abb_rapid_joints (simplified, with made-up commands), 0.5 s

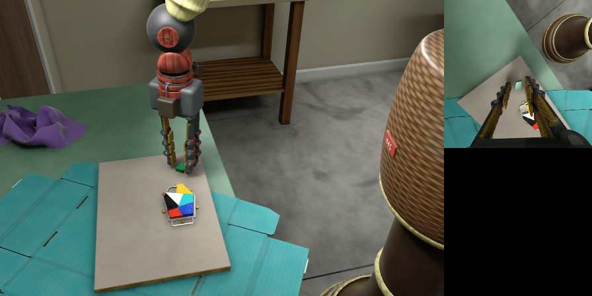R joints 0 35 39 77 1 28 -71, 624 6 44, 0 0 -100, -95 32 0, 33. Torso joints 386. Camera 516 671 584, 3 -79 -61, -100 -4 0
MoveAbsJ [-0.4,35.4,38.8,77.5,0.7,28.0,-71.3], v10, fine, tool0;
g_MoveTo 33.0;
Set_torso [385.8];

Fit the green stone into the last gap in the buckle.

MoveAbsJ [-0.4,35.7,39.0,77.4,0.6,27.6,-71.3], v10, fine, tool0;
